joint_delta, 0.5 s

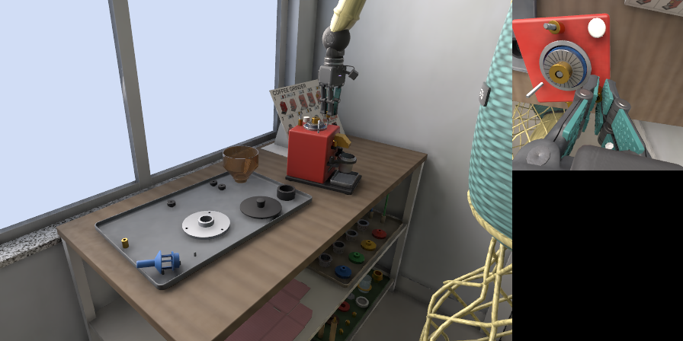R joints 145 26 -23 117 -17 -22 6, 555 -537 1028, 0 0 -100, -40 -92 0, 8. Torso joints 786. Base. Camera 301 628 1327, 38 -83 -42, -91 -42 1

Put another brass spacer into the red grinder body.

R486503504499500512501492 B500500500
